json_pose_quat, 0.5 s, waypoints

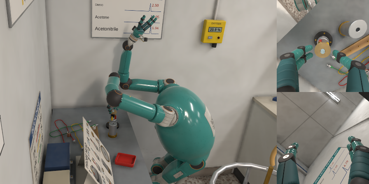R 273 -92 1555, -54 4 84, -33 -93 -17, 126, tips 0 -75 146, 12 74 147, -12 74 147. L 440 61 952, 0 -2 -100, 30 95 -2, 51, tips 0 34 145, 12 -34 147, -12 -34 147. Base. Camera 50 1701 1872, 13 -90 -42, -98 -17 8
{"right": {"position": [0.273, -0.092, 1.555], "rotation": [0.185, -0.280, -0.035, 0.941], "gripper": 0.126, "thumb": [0.000, -0.075, 0.146], "index": [0.012, 0.074, 0.147], "middle": [-0.012, 0.074, 0.147]}, "left": {"position": [0.440, 0.061, 0.952], "rotation": [0.000, -0.154, -0.988, 0.009], "gripper": 0.051, "thumb": [0.000, 0.034, 0.145], "index": [0.012, -0.034, 0.147], "middle": [-0.012, -0.034, 0.147]}, "base": [0.000, 0.000, 0.000]}

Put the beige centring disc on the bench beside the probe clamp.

{"right": {"position": [0.272, -0.092, 1.556]}, "left": {"position": [0.441, 0.061, 0.945], "rotation": [0.000, -0.154, -0.988, 0.010], "gripper": 0.043, "thumb": [0.000, 0.030, 0.145], "index": [0.012, -0.029, 0.147], "middle": [-0.012, -0.029, 0.147]}}
